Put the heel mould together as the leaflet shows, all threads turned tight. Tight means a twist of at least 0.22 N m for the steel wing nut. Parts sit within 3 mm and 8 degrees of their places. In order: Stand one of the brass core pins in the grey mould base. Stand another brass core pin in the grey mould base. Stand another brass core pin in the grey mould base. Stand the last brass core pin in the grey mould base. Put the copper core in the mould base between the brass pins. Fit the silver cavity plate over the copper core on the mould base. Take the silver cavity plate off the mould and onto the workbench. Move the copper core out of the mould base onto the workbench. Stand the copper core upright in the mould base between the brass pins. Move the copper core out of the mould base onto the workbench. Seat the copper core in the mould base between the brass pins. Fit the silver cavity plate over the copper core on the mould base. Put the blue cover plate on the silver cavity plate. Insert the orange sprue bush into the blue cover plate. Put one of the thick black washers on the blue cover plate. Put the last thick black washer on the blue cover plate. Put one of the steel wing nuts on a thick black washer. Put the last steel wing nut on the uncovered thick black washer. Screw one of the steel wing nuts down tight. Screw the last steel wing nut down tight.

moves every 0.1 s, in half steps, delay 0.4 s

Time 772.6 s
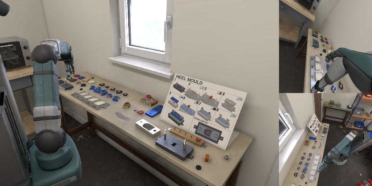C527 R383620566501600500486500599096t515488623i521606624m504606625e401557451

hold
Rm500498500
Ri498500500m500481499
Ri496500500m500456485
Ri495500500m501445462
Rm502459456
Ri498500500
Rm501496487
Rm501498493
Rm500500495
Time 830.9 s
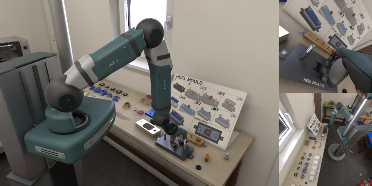C527 R545671440503600494588500548001t518535606i519559607m506543573e507531421

Ri501495501
R498504498t501504500i501495500
Ri501495500
Rt500503500i500497500
Rt500500499i500499500
Rt500502497i500498498m500500497
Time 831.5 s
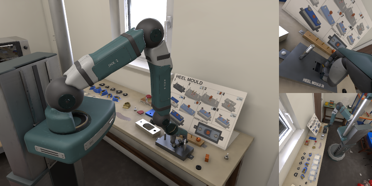C527 R545671440504600494588500548000t517538607i519555608m507543574e507531420

hold
Rt500504498i500497499m500500497
Rm500500497
Rm500500497
Rm500500497
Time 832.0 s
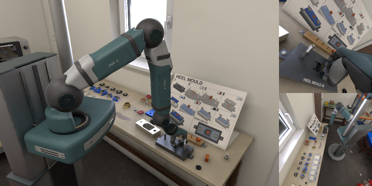C527 R545671440504600494588500548000t518538606i519553607m507544573e507531421

hold
Rm500500497
R498494498
R498486498496496498500
R498484498489480491500m500501498
R496486498480466484500
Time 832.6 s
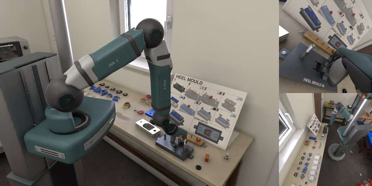C527 R545671440504600494588500548000t517538606i519553607m507544568e507531421

R494490497476460479500
R494490497474458477500
R492492495475460475500
R491496493477462471500
R489498491478464467500
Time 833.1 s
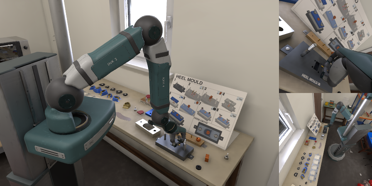C527 R545668439511598487580499560000t517539606i519553608m507545565e505529420

R489498491478464465500
R487500492478468461500
R485500494481470458500
R486500496483474456500
R488504501485478454500
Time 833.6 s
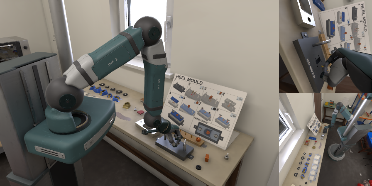C527 R544666437543586475552499585000t517539606i519553608m507545564e506531423

R491508507489480456500
R496512514490484463500i501496498
R499508510495490477500
hold
R498500500500500498500
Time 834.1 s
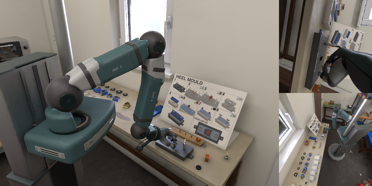C527 R542665436576561477529500596000t517539606i519553608m507545564e510545427

R500500500
hold
R500504502500500500500
R500508502
hold
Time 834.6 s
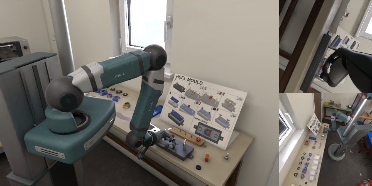C527 R541666438590541482519500598000t517539606i519553608m507545564e512555431

hold
hold
R500502500
hold
R500504500
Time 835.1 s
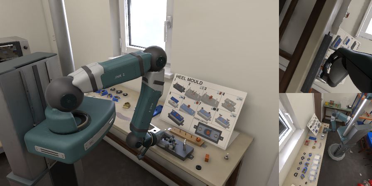C527 R542667439590541483519500598000t517539606i519553608m507545564e512556431

hold
R498502500
hold
hold
hold
R500504500
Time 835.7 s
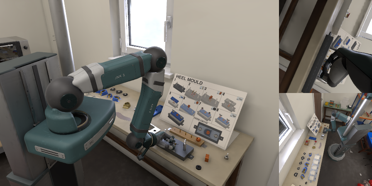C527 R542668439590541483519500598000t517539606i519553608m507545564e512557431

R500506500t500502499i500497498
Rt500501500i500499499
Rt500499500i500501500
Rt500497500i500503500
Rt500495500i500505500
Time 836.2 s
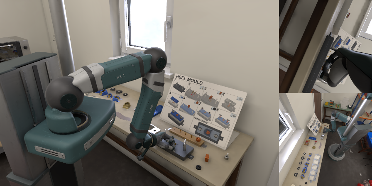C527 R541668439590541483519500598000t517539606i519553608m507545564e512558431

Rt500497500i499506500m500499503
Rm500499506
hold
Rm499500506
Rm499500502
